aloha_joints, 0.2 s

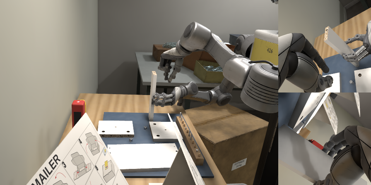R joints -2 26 -15 117 -121 19 57, 570 -133 125, 100 -5 1, 5 100 0, 59, tips 12 13 134, 25 88 135, 6 88 135, -11 89 131. L joints 74 55 -56 131 71 -64 25, 550 25 281, 15 -2 -99, -38 92 -8, 1, tips 17 -38 133, 17 -63 135, 7 -47 79, -10 -43 70. Torso joints 682. Base. Camera 805 1023 590, -13 -93 -35, -99 12 6
[1.283, 0.953, -0.981, 2.286, 1.248, -1.109, 0.431, 0.01, 0.017, -0.038, 0.133, 0.017, -0.063, 0.135, 0.007, -0.047, 0.079, -0.010, -0.043, 0.070, -0.031, 0.449, -0.261, 2.036, -2.116, 0.324, 1.003, 0.57, 0.012, 0.013, 0.134, 0.025, 0.088, 0.135, 0.006, 0.088, 0.135, -0.011, 0.089, 0.131, 0.682, 0.000, 0.000, 0.000]

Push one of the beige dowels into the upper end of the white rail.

[1.255, 0.950, -0.989, 2.298, 1.314, -1.054, 0.256, 0.06, 0.016, -0.034, 0.134, 0.017, -0.067, 0.136, 0.007, -0.048, 0.080, -0.010, -0.043, 0.071, -0.032, 0.453, -0.267, 2.031, -2.112, 0.316, 1.000, 0.43, 0.013, 0.065, 0.117, 0.023, 0.057, 0.128, 0.006, 0.072, 0.132, -0.010, 0.081, 0.130, 0.683, 0.000, 0.000, 0.000]
